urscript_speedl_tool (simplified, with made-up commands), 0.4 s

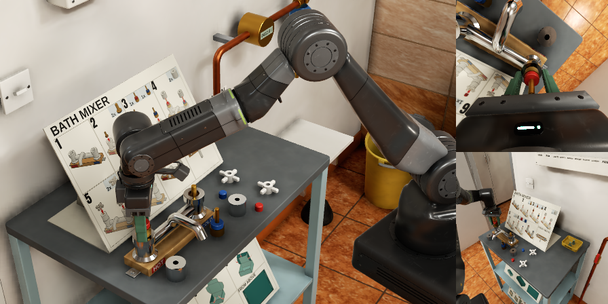R -176 949 1130, 0 100 0, 3 0 -100, 43. Base. Camera 1046, 0 56 83, 100 0 0

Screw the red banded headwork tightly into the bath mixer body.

speedl(in_tool([-0.001, 0.000, 0.000, 0.00, 0.00, -2.10]), a=5)
rq_move(155)
set_base([0.000, 0.000, 0.000])
